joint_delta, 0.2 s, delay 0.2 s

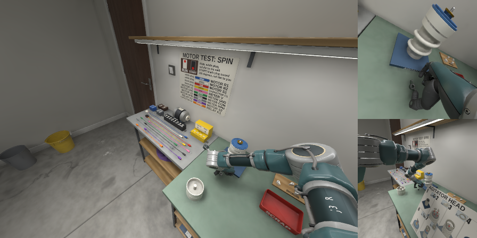R joints 82 39 -123 90 51 -78 139, 547 -263 27, 1 0 -100, 35 -94 1, 26, tips 16 19 106, 16 75 108, 6 43 74, -10 40 64, -21 39 58. Torso joints 769. Base. Head 0 35. Camera 142 -4 708, 82 0 -58, 0 -100 0

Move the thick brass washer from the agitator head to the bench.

R608564506573532474404501t500500500i500500500m500500500r500500501l500501501 B500500500
